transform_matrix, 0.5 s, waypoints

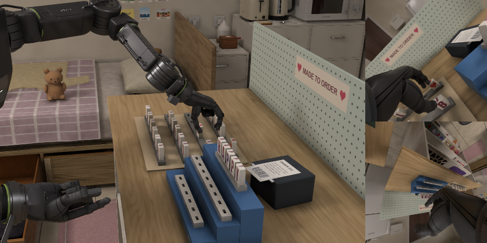R 454 -296 225, 94 23 25, 2 70 -71, 29, tips 12 11 104, 12 68 105, 5 37 62, -9 34 56, -18 33 50. L 601 289 106, 17 5 -98, -94 -28 -18, 36, tips 12 -15 104, 20 -64 105, 6 -63 105, -9 -34 55, -18 -33 50. Base. Camera 650 -930 627, -9 92 -38, 99 10 1
right matrix: 0.337 0.021 0.941 0.454 -0.673 0.704 0.225 -0.296 -0.658 -0.709 0.252 0.225; gripper: 0.029; thumb: 0.012 0.011 0.104; index: 0.012 0.068 0.105; middle: 0.005 0.037 0.062; ring: -0.009 0.034 0.056; little: -0.018 0.033 0.050
left matrix: 0.285 -0.943 0.173 0.601 -0.958 -0.280 0.053 0.289 -0.002 -0.181 -0.983 0.106; gripper: 0.036; thumb: 0.012 -0.015 0.104; index: 0.020 -0.064 0.105; middle: 0.006 -0.063 0.105; ring: -0.009 -0.034 0.055; little: -0.018 -0.033 0.050
base: 0.000 0.000 0.000

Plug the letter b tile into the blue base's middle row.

right matrix: 0.337 0.021 0.941 0.453 -0.670 0.708 0.224 -0.297 -0.662 -0.706 0.252 0.225; index: 0.013 0.068 0.105; ring: -0.009 0.034 0.054
left matrix: 0.285 -0.942 0.177 0.604 -0.958 -0.280 0.054 0.297 -0.001 -0.185 -0.983 0.080; thumb: 0.012 -0.014 0.104; little: -0.018 -0.034 0.049
